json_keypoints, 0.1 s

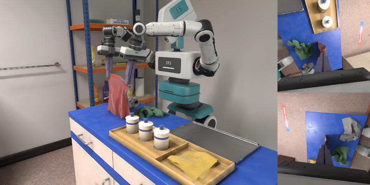R 541 -95 220, 15 15 -98, -99 6 -14, 2. L 552 115 216, 12 -21 -97, 99 -5 13, 2. Base. Camera 1114 934 404, -59 -77 -24, -79 61 -1
{"right": {"points": [523.3, -112.6, 337.6, 551.6, -95.6, 221.7, 530.1, -94.4, 218.7]}, "left": {"points": [537.1, 140.1, 332.4, 562.4, 114.0, 217.6, 540.9, 115.1, 214.6]}, "base": [0.0, 0.0, 0.000]}

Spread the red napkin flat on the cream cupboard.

{"right": {"points": [533.7, -114.0, 326.0, 561.6, -97.3, 210.0, 541.5, -96.2, 207.2]}, "left": {"points": [548.6, 140.3, 319.2, 575.8, 114.4, 204.5, 551.2, 115.7, 201.1]}, "base": [0.1, 0.0, 0.000]}
